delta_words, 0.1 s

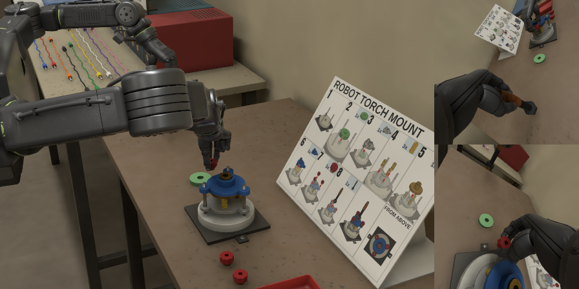R -29 601 1079, 0 100 -2, 24 1 97, 20, tips 13 22 104, 20 55 105, 4 55 105, -9 36 47, -18 35 43. L -161 525 1407, 0 100 0, -90 0 43, 15, tips 13 -24 105, 18 -53 106, 3 -50 105, -10 -45 102, -23 -46 92. Base. Camera 715, -1 46 89, 100 2 0

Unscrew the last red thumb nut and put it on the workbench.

R left 39 down 34 away 13 cw 16 close 15t500517495i499491498m501492497r500500500l500500500 L up 1 close 15t502486496i499514495m501501500r500500500l500500500 B500500500
